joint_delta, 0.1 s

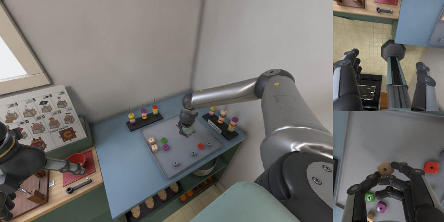R joints 91 60 -120 102 -59 -27 -69, 531 -432 66, 27 -25 -93, -93 -34 -17, 0, tips 0 -26 146, 23 14 147, 0 -15 123, -23 -20 110. L joints 138 34 -112 130 -69 34 -85, 389 132 365, 0 0 -100, 0 -100 0, 126, tips 0 76 145, 23 -74 147, 0 -74 147, -23 -74 147. Torso joints 845. Base. Head -32 42. Camera 125 -46 728, 63 -39 -67, -53 -85 0

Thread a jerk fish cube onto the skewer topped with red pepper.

R550459492467482550469501t500501500i500497499m500500500r500500500 L504500502498498506498500 T496 B500500500
